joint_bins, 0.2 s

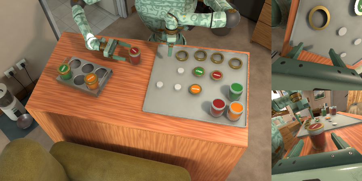R joints 91 65 -100 102 -18 55 -123, 490 -157 73, 5 99 -14, 100 -5 1, 94. L joints 115 33 -92 122 125 -103 47, 437 86 86, 15 -6 -99, 95 27 13, 89. Torso joints 236. Base. Camera 1493 250 1297, -51 -20 -84, -23 97 -9

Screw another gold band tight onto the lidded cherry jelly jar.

128 128 128 129 128 128 128 218 140 145 110 136 134 139 192 213 128 128 128 128
